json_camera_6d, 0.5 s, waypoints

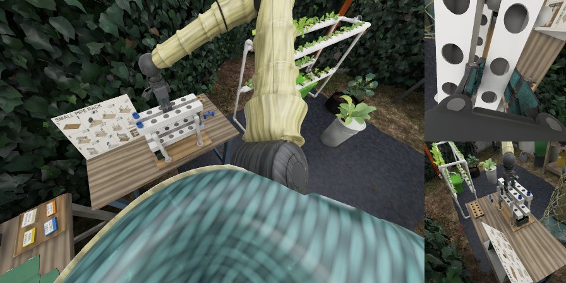R -253 -186 775, 0 55 83, -51 -71 47, 46. Base. Camera 854, -1 -56 -83
{"arm": {"position": [-0.253, -0.186, 0.775], "rotation": [-0.858, 0.431, -0.281, -0.514, -0.715, 0.474], "gripper": 0.046}, "base": [0.000, 0.000, 0.000]}

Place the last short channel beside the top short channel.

{"arm": {"position": [-0.253, -0.184, 0.778], "rotation": [-0.858, 0.428, -0.284, -0.514, -0.712, 0.478], "gripper": 0.061}, "base": [0.000, 0.000, 0.001]}
